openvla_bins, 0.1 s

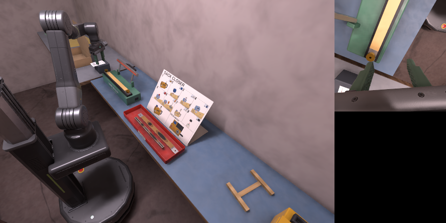R -501 -379 1220, -4 73 68, -35 63 -70, 60. Base. Camera 787, 4 -74 -68

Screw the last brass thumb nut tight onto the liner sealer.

128 128 127 128 128 128 138 128 128 128
